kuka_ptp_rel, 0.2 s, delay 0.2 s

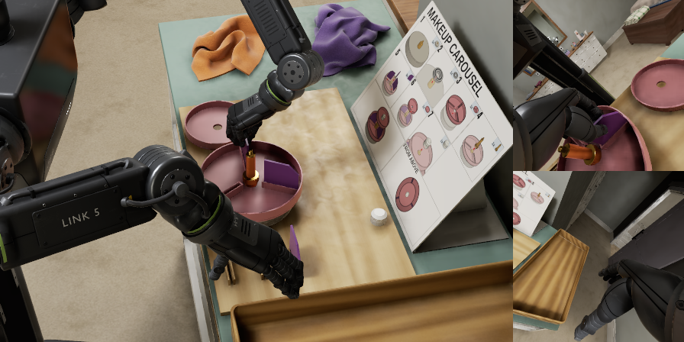R joints -4 118 16 121 95 -55 44, 463 -319 378, 0 0 -100, 100 0 0, 81, tips 13 -10 103, 18 89 104, 3 90 105, -11 90 102, -24 88 86. L joints 105 36 -139 94 135 -76 -138, 398 222 112, -4 1 -100, 99 16 -4, 0, tips 12 -32 104, 19 -45 105, 3 -43 105, -8 -36 47, -18 -35 43. Torso joints 831. Base. Camera 517 -969 1205, -6 71 -70, 100 8 0

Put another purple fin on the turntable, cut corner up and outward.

L: GRIP(2.9)
L: SET_thumb({thumb_x 0.0, thumb_y 2.9, thumb_z 0.6})
L: SET_index({index_x 0.4, index_y -2.6, index_z 0.3})
L: SET_middle({middle_x -0.7, middle_y -2.2, middle_z 0.7})
